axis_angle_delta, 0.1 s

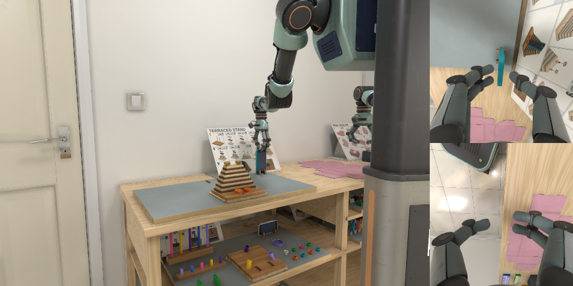R 422 -230 192, 0 0 -100, 87 50 0, 35, tips 0 -26 130, 12 26 131, -12 25 131. L 612 204 167, 1 0 -100, 90 43 1, 26, tips 0 22 146, 12 -21 147, -12 -21 146. Base. Camera -700 537 326, 99 -7 -10, -7 -100 -2

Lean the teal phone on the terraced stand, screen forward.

right gripper: 3.5; thumb: 0.0 0.0 0.0; index: 0.0 -0.1 0.0; middle: 0.0 0.0 0.0
left position: 0.0 0.1 -1.3; rotation: -0.04 -0.13 -0.99 0.1; gripper: 2.6; thumb: 0.0 0.0 0.0; index: 0.0 0.0 0.0; middle: 0.0 0.0 0.0
base: 0.0 0.0 0.0
